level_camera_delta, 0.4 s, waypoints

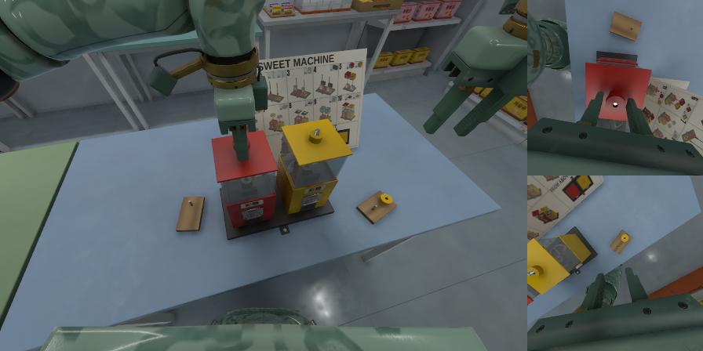R 290 197 240, 0 100 1, 99 0 -13, 36. L -40 247 251, 1 100 0, -13 0 99, 41. Base. Head 0 54. Camera 499, 0 81 59, 100 0 0

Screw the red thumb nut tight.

R500500500 L500500500500521500460 B500500500
